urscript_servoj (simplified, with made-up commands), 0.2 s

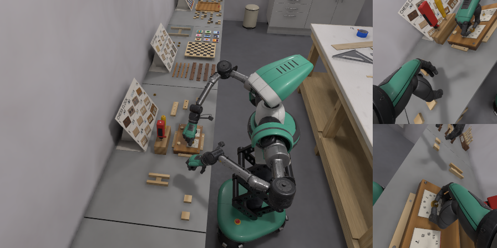R joints 106 36 -118 105 104 -32 -18, 448 -3 904, 1 -2 -100, 22 97 -1, 7, tips 17 32 106, 18 62 107, 7 45 63, -10 43 56, -22 41 51. L joints 53 99 -50 137 80 -49 20, 391 267 995, 0 0 -100, -91 42 0, 44, tips 15 -17 124, 24 -77 125, 7 -77 125, -10 -40 66, -21 -39 59. Torso joints 272. Base. Camera 334 1166 2155, 9 -73 -68, -99 -13 1
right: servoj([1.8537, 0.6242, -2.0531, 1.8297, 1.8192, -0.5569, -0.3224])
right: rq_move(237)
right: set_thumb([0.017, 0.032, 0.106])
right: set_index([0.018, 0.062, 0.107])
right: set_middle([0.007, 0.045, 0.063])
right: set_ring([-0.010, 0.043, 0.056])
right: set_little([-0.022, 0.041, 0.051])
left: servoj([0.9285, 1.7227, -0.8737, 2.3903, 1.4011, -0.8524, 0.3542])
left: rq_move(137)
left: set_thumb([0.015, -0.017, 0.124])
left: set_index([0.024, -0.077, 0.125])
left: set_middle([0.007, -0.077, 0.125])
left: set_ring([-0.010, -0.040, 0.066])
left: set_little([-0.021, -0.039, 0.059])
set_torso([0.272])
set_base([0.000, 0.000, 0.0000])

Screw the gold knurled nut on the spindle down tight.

right: servoj([2.0088, 0.5727, -2.2217, 1.9216, 1.5302, -0.4186, 0.2327])
right: rq_move(255)
right: set_thumb([0.018, 0.037, 0.103])
right: set_index([0.020, 0.054, 0.103])
right: set_little([-0.021, 0.041, 0.051])
left: servoj([0.9295, 1.7247, -0.8727, 2.3902, 1.4049, -0.8524, 0.3519])
left: set_thumb([0.015, -0.018, 0.124])
left: set_index([0.024, -0.076, 0.125])
left: set_ring([-0.010, -0.040, 0.065])
left: set_little([-0.021, -0.039, 0.060])
set_torso([0.271])
set_base([0.000, 0.000, -0.0002])
